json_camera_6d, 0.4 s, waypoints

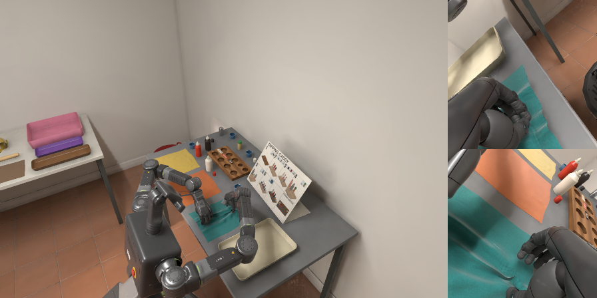R 38 340 1665, 2 81 59, -48 -51 71, 43, tips 15 18 124, 21 76 125, 4 76 125, -13 77 122, -28 79 109. L -120 409 1614, 5 83 55, -49 -46 74, 0, tips 15 -48 120, 21 -56 124, 4 -55 123, -12 -55 122, -28 -58 109. Base. Camera 1281, -2 -81 -58
{"right": {"position": [0.038, 0.340, 1.665], "rotation": [-0.875, 0.300, -0.381, -0.484, -0.510, 0.711], "gripper": 0.043, "thumb": [0.015, 0.018, 0.124], "index": [0.021, 0.076, 0.125], "middle": [0.004, 0.076, 0.125], "ring": [-0.013, 0.077, 0.122], "little": [-0.028, 0.079, 0.109]}, "left": {"position": [-0.120, 0.409, 1.614], "rotation": [-0.870, 0.306, -0.386, -0.490, -0.460, 0.740], "gripper": 0.000, "thumb": [0.015, -0.048, 0.120], "index": [0.021, -0.056, 0.124], "middle": [0.004, -0.055, 0.123], "ring": [-0.012, -0.055, 0.122], "little": [-0.028, -0.058, 0.109]}, "base": [0.000, 0.000, 0.000]}

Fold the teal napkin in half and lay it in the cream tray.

{"right": {"position": [0.038, 0.340, 1.665], "rotation": [-0.875, 0.299, -0.381, -0.484, -0.510, 0.711], "gripper": 0.044, "thumb": [0.015, 0.018, 0.124], "index": [0.021, 0.076, 0.125], "middle": [0.004, 0.075, 0.125], "ring": [-0.013, 0.076, 0.122], "little": [-0.028, 0.079, 0.109]}, "left": {"position": [-0.120, 0.409, 1.613], "rotation": [-0.870, 0.306, -0.386, -0.490, -0.462, 0.739], "gripper": 0.011, "thumb": [0.015, -0.033, 0.125], "index": [0.021, -0.061, 0.126], "middle": [0.004, -0.060, 0.126], "ring": [-0.012, -0.061, 0.122], "little": [-0.028, -0.062, 0.109]}, "base": [0.000, 0.000, 0.000]}
